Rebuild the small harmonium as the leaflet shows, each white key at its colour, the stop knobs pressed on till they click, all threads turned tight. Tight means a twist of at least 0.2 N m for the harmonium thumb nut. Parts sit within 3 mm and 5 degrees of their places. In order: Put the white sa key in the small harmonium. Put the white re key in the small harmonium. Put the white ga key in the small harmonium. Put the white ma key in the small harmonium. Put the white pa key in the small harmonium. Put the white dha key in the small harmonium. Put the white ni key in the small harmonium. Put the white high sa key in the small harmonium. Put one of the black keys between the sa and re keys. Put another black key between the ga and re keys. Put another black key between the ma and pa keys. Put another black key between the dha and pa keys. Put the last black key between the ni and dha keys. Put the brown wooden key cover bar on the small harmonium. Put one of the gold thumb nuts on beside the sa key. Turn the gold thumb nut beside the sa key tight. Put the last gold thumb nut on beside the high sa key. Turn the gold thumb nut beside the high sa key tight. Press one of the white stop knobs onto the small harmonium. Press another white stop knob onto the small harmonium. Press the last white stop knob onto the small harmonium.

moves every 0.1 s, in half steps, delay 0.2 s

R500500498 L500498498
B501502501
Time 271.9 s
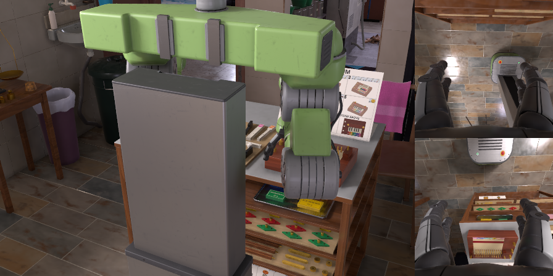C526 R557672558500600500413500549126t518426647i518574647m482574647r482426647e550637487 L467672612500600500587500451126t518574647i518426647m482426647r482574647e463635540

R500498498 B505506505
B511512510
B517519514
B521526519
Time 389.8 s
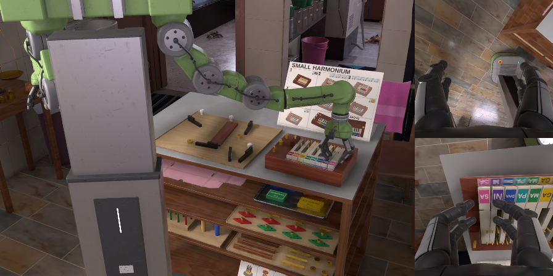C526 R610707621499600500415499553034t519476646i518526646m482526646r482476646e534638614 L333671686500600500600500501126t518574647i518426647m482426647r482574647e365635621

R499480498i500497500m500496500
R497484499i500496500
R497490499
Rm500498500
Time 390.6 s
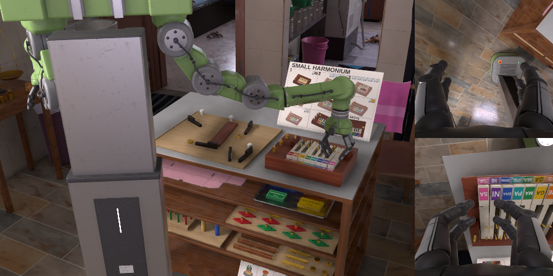C526 R610703621499600500415500553034t519475646i518526647m482525647r482475646e534637614 L333671686500600500600500501126t518574647i518426647m482426647r482574647e365635621

R453494490502466499500
R418494485500438500500
R391492484500414500500
R376492486500400500500
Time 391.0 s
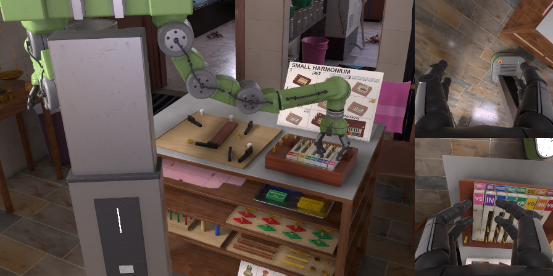C526 R603703620500600501407500536043t519471646i518529647m482529647r482471646e528641613 L334671686500600500600500501126t518574647i518426647m482426647r482574647e365635621

R373494493498394501500
R378496504498394504500
R387498517498392504500
R395500529499392503500
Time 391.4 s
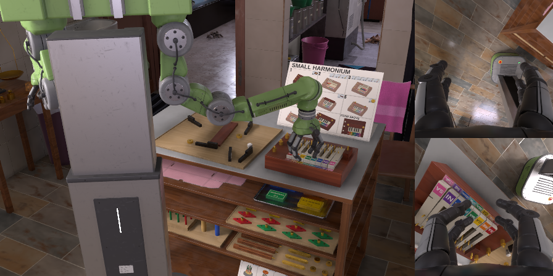C526 R581701618501600500403502474043t519471646i518530647m482529647r482470646e504650611 L333671686500600500600500501126t518574647i518426647m482426647r482574647e365635621

R406502543499392503500
R413504557499392503500
R422508574499392503500
R430514587499392503500
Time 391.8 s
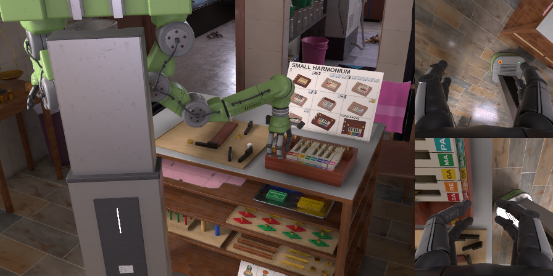C526 R557701626501600500459500409043t519471646i518530647m482529647r482470646e484650611 L333671686500600500600500501126t518574647i518426647m482426647r482574647e365635621

R442518601501394502500
R447524612502394503500
R454532612501398502500
R461538607501408502500
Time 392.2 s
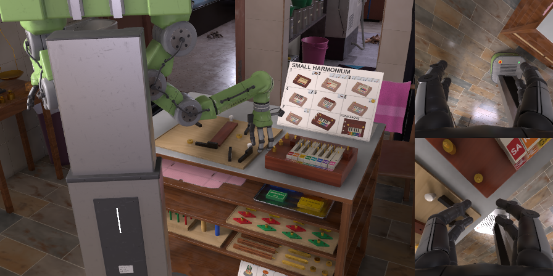C526 R543704646501600499536499407043t519471646i518530647m482529647r482470646e475649610 L333672686500600500600500501126t518574647i518426647m482426647r482574647e365635621

R471534586503428501500
R483526557503454501500
R492516527503478501500
R497506509503492501500
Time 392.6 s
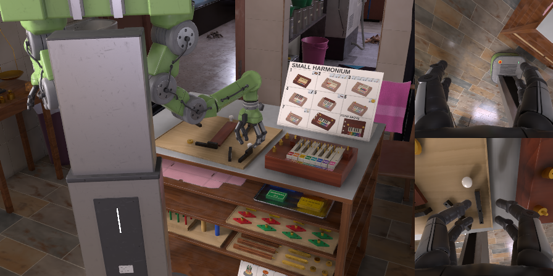C526 R536711666500600498582499443043t519471646i518530647m482529647r482470646e478650615 L333672686500600500600500501126t518574647i518426647m482426647r482574647e365635621

R500500500503498501500
hold
hold
hold
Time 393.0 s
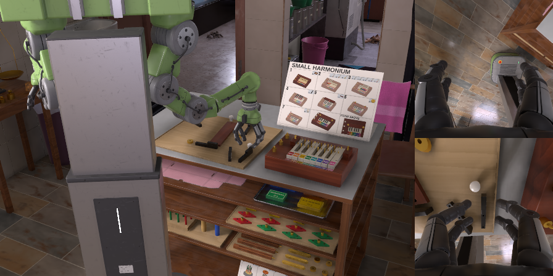C526 R535712668500600499586500449043t519471646i518530647m482529647r482470646e479651616 L333671686500600500600500501126t518574647i518426647m482426647r482574647e365635621

hold
hold
R501500497
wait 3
R499510498500504500500t500505500i500494500m500494500r500505500
R499524498500506500500t500511500i500488500m500488500r500511500
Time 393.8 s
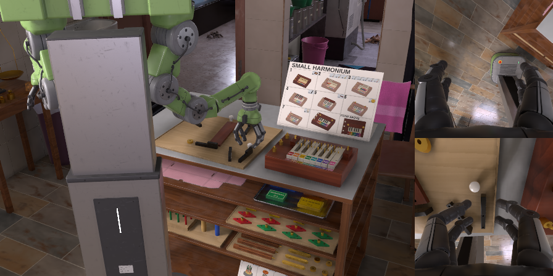C526 R535713668500600500586500448043t519471646i518530647m482529647r482470646e479651616 L333672686500600500600500501126t518574647i518426647m482426647r482574647e365635621

R499534498500506500500t500512500i500487500m500488500r500511500
R498536497t500512500i500487500m500487500r500512500
R498526497502502499500t500505500i500494500m500494500r500507500
R501514497t500505500i500495500m500495500
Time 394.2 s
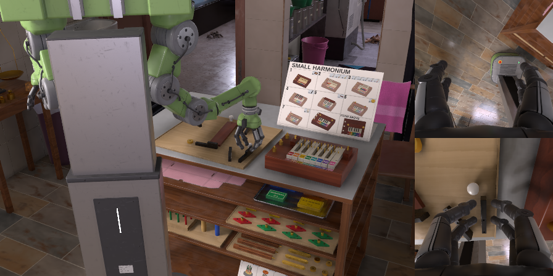C526 R535718668500600499584500445022t519481647i518519647m482519647r482480646e479652616 L333672686500600500600500501126t518574647i518426647m482426647r482574647e365635621

Rt500501500i500498499m500498499r500501500
Rt500505498i500492497m500492497r500506498
Rt500508497i500486495m500487495r500512496
Rt500509496i500486494m500486494r500513494
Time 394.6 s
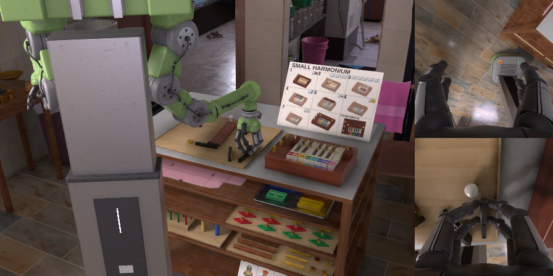C526 R535721668500600500583500445011t519487647i518513647m482513647r482485646e479653616 L333672686500600500600500501126t518574647i518426647m482426647r482574647e365635621

Rt500509497i500487495r500513495
Rm500489495r500512495
Ri500488495r500511496
Rt500508497i500489495m500490496
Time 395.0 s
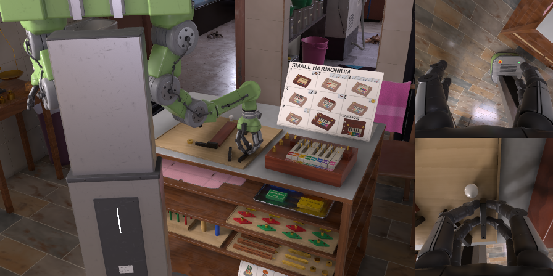C526 R535721668500600500583500445007t519488646i518511646m482510646r482487646e479653616 L333672686500600500600500501126t518574647i518426647m482426647r482574647e365635621

Rt500507497i500490496r500509497
Rt500506497i500491496m500492497
R499496498t500507497i500489496m500490496r500510496
R499480498t500512495i500483492m500484493r500517493
R501462497t500513494i500482491m500483492r500518492
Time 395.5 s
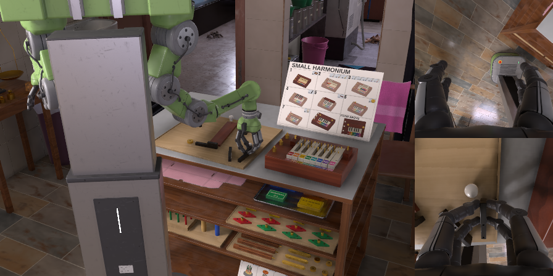C526 R535721668500600500583500445007t519488646i518511646m482511646r482487646e479653616 L333672686500600500600500501126t518574647i518426647m482426647r482574647e365635621

R503454491500510500500
R507454481500524500500m500483492
R515456464500550500500
R522460447500576500500
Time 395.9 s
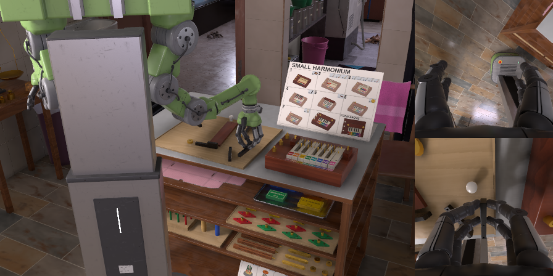C526 R536714667500600500580500441006t519488646i518511646m482510646r482488646e479652615 L333672686500600500600500501126t518574647i518426647m482426647r482574647e365635621

R529462435500594500500
R534462432500602500500
R540464437500608500500
R542468444497608499500
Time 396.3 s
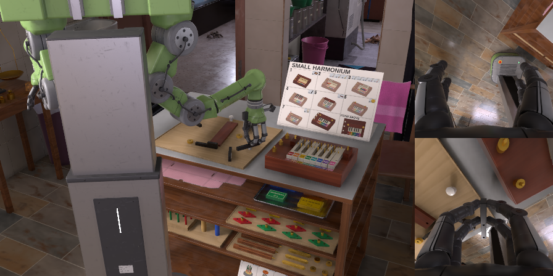C526 R540706658501600501544500410006t519488646i518511646m482510646r482488646e477651612 L333672686500600500600500501126t518574647i518426647m482426647r482574647e365635621

R547470455497608499500
R551472464497608499500
R557476474497608499500
R560478482497608499500
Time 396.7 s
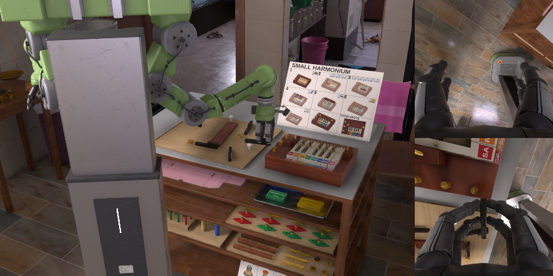C526 R550698645501600500457500410006t519488646i518511646m482510646r482488646e480650613 L333672686500600500600500501126t518574647i518426647m482426647r482574647e365635621

R565482493499608498500
R568486501499606498500
R570490509499606498500
R569494514499602498500
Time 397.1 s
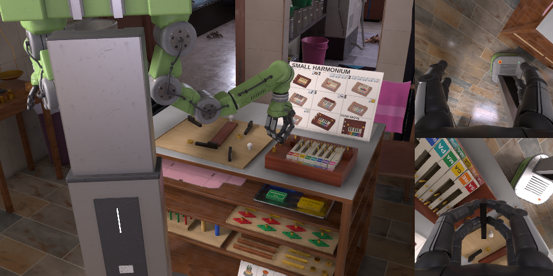C526 R563694642500600498405500468006t519488646i518511646m482510646r482488646e491650616 L333672686500600500600500501126t518574647i518426647m482426647r482574647e365635621

R563500516499590498500
R550508515500572500500
R533518510500546500500
R517526503501524497500
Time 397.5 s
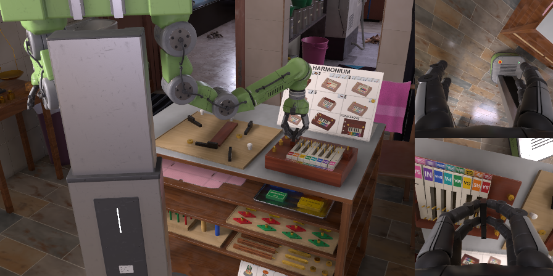C526 R577694645498600497407499537006t519488646i518511646m482510646r482488646e507649621 L333671686500600500600500501126t518574647i518426647m482426647r482574647e365635621

R504524499501510497500
R499516498
R496508498
hold
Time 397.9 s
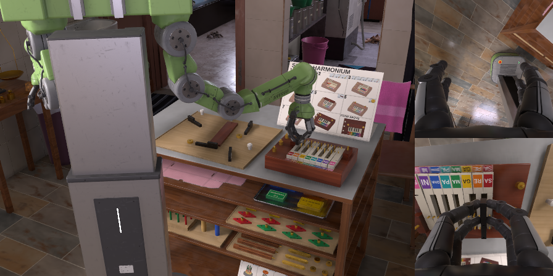C526 R581699647498600497415500552006t519488646i518511646m482510646r482488646e511650623 L333671686500600500600500501126t518574647i518426647m482426647r482574647e365635621

hold
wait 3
R498496497
hold
hold
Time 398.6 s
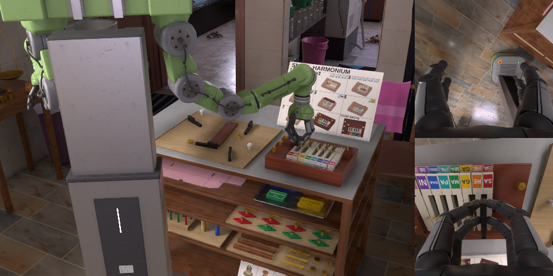C526 R581700647498600497415500552006t519488646i518511646m482510646r482488646e511651623 L333671686500600500600500501126t518574647i518426647m482426647r482574647e365635621

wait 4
R496502498
R495508496500498500500
R498514497500496500500
R499518498
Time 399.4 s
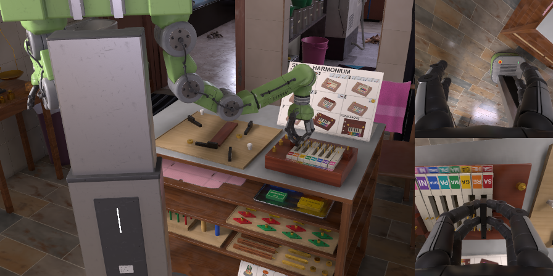C526 R581700646498600497415500552006t519488646i518511646m482510646r482488646e511651622 L333671686500600500600500501126t518574647i518426647m482426647r482574647e365635621

R499520498
R498518497
R498512497
R498508497
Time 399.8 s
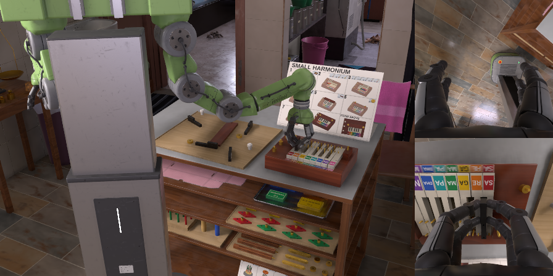C526 R581705646498600497414500551006t519488646i518511646m482510646r482488646e510652622 L333671686500600500600500501126t518574647i518426647m482426647r482574647e365635621

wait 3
Rt500506497i500491496m500491496r500509496
Rt501500500i500499500m500499500r500501500
R499496498t500499500i500501500m500501500r500499500
Rt500499500i500502500m500502500r500499500
Rt500498500m500502500r500498500
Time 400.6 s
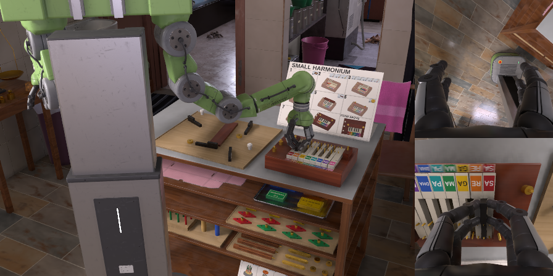C526 R581706646498600497414500550009t519487646i518512646m482511646r482487646e510653622 L333671686500600500600500501126t518574647i518426647m482426647r482574647e365635621

Rt500498500i500502500m500502500r500497500
Rt500495500i500506500m500506500r500495500
Rm500506500
Rt500496500i500505500
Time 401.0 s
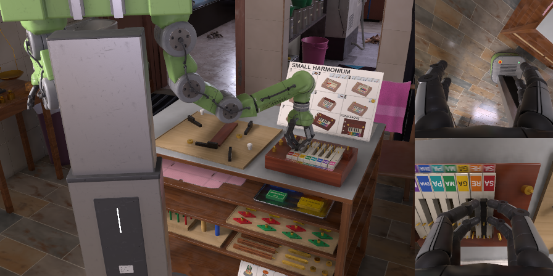C526 R581706646498600497414500551013t519485646i518514646m482514646r482484646e510653622 L333671686500600500600500501126t518574647i518426647m482426647r482574647e365635621

hold
R498494497
R498488497m500501500
R499482498
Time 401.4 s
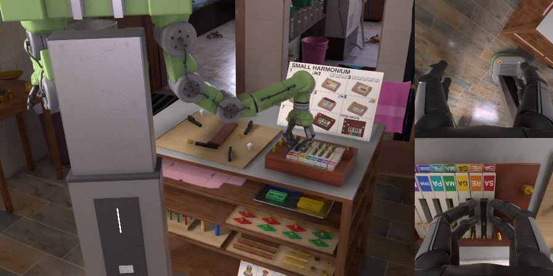C526 R581706646498600497414500551023t519480646i518519646m482519646r482481646e510653622 L333671686500600500600500501126t518574647i518426647m482426647r482574647e365635621

R497480499
R497484499
hold
hold
